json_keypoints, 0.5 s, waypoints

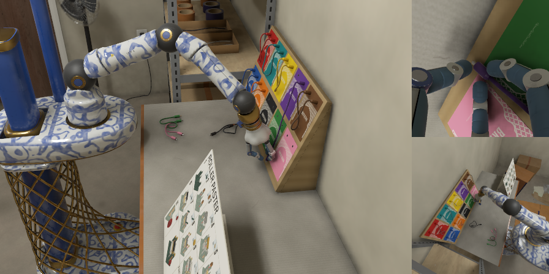R 687 -189 60, 37 5 -93, 93 -4 37, 20, tips 0 -19 146, 15 8 147, -15 8 147. Base. Camera 326 -1332 963, 10 81 -57, 99 -13 -1
{"arm": {"points": [642.0, -194.4, 170.8, 668.4, -188.2, 52.2, 705.0, -189.7, 66.9], "thumb": [0.0, -19.1, 146.3], "index": [14.8, 8.3, 146.8], "middle": [-15.1, 8.4, 146.6]}, "base": [0.0, 0.0, 0.000]}

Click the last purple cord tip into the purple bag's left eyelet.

{"arm": {"points": [644.2, -181.4, 167.2, 670.1, -187.0, 48.5, 707.9, -185.3, 63.6], "thumb": [0.0, -19.0, 146.3], "index": [14.3, 8.0, 146.7], "middle": [-15.9, 10.2, 147.4]}, "base": [-0.1, 0.0, 0.000]}
